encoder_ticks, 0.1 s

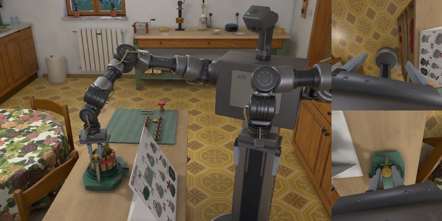R joints -63 130 30 75 -56 26 81, 535 -570 178, 0 0 -100, 54 -84 0, 27. L joints 117 12 -105 90 -82 27 166, 538 108 339, 0 1 -100, 0 -100 -1, 110. Torso joints 802. Base. Camera 1411 263 932, -79 -44 -42, -47 88 -2
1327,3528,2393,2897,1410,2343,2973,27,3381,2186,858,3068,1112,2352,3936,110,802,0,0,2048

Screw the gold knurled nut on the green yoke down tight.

1326,3528,2393,2896,1411,2344,2972,38,3381,2185,858,3067,1112,2352,3936,110,802,0,0,2048
